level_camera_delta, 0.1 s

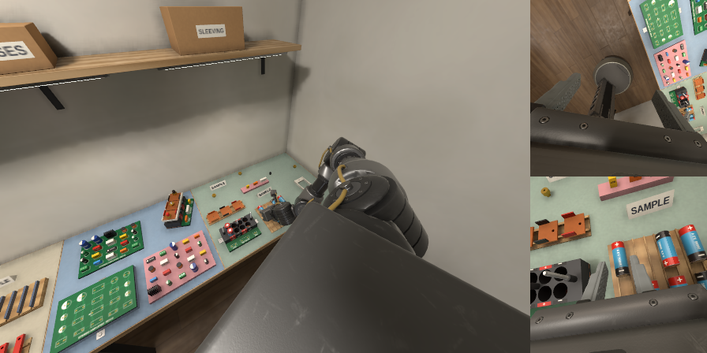R 2 739 529, -38 71 60, 84 0 54, 35. L -470 248 -84, 0 100 0, 14 0 99, 110. Base. Head -52 44. Camera 806, 0 69 72, 100 0 0

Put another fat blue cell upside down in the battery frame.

R499503500500500500500 L500500500
